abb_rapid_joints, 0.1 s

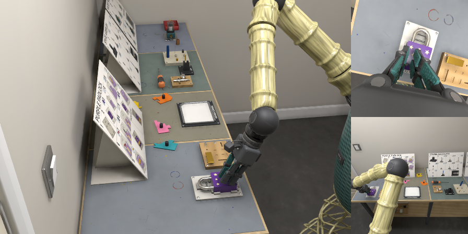R joints 132 13 63 121 -86 -57 93, 590 135 63, 39 8 -92, 20 -98 0, 14. Torso joints 479. Base. Camera 679 1081 930, 7 -83 -56, -100 -8 -1
MoveAbsJ [132.0,12.7,62.9,121.2,-86.3,-57.1,93.2], vmax, fine, tool0;
g_MoveTo 14.0;
Set_torso [478.6];
Set_base [0.0,0.0,0.0];

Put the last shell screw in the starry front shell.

MoveAbsJ [132.3,13.3,63.7,121.0,-85.3,-57.9,92.1], vmax, fine, tool0;
